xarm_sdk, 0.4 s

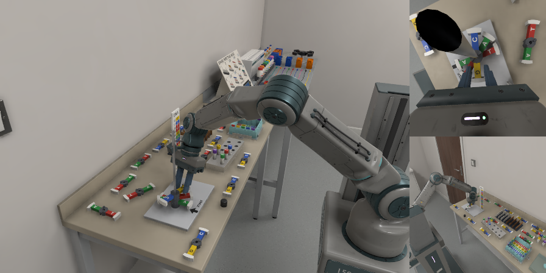R 73 -592 869, 33 -10 -94, -30 -95 0, 28. Base. Camera 815 -222 1491, -83 -32 -46, -37 93 2
arm.set_servo_cartesian([73.2, -591.7, 869.5, -179.7, -20.0, -17.5])
arm.set_gripper_position(215)
base.move(0.0, 0.0, 0.0)

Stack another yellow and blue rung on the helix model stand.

arm.set_servo_cartesian([66.2, -582.6, 892.0, -180.1, -19.8, -17.0])
